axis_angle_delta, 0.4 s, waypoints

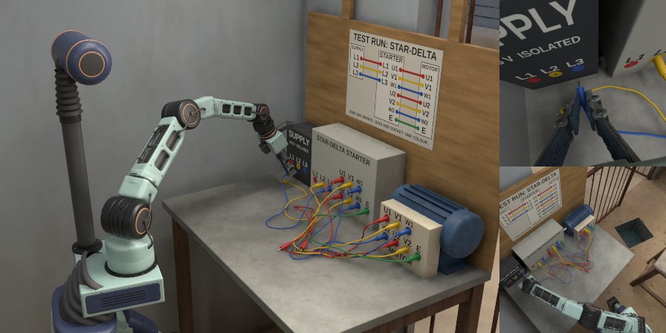R 678 403 76, 49 10 -87, 19 -98 -1, 12. Base. Camera -121 -1508 949, 29 87 -38, 95 -32 -1

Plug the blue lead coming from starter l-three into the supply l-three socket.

position: 0.9 0.0 0.1; rotation: 0.17 0.58 -0.80 1.1; gripper: 0.0
base: 0.0 0.0 0.0
